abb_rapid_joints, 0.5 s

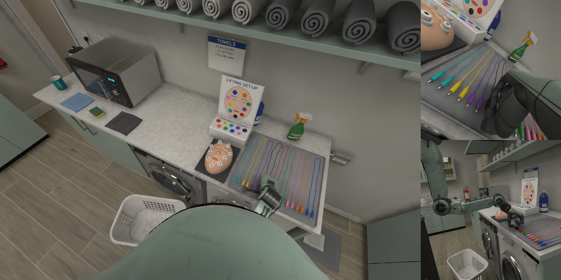R joints 35 -7 103 10 -59 -15, 480 -223 20, 4 -1 -100, 92 -38 4, 16, tips 22 31 129, 23 81 131, 8 52 89, -13 48 79. Torso joints 837. Base. Camera 104 8 909, 60 7 -80, 11 -99 0
MoveAbsJ [35.4,-6.8,103.4,9.8,-58.7,-14.9], vmax, fine, tool0;
g_MoveTo 16.3;
Set_thumb [22.4,31.4,129.0];
Set_index [23.0,81.3,130.6];
Set_middle [7.9,52.4,89.3];
Set_ring [-13.5,48.4,79.4];
Set_torso [836.8];
Set_base [0.0,0.0,0.0];

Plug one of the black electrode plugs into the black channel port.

MoveAbsJ [35.0,-5.4,100.4,9.7,-57.1,-14.8], vmax, fine, tool0;
Set_thumb [22.4,31.2,129.0];
Set_index [22.9,81.4,130.6];
Set_middle [7.9,52.4,89.2];
Set_ring [-13.5,48.3,79.3];
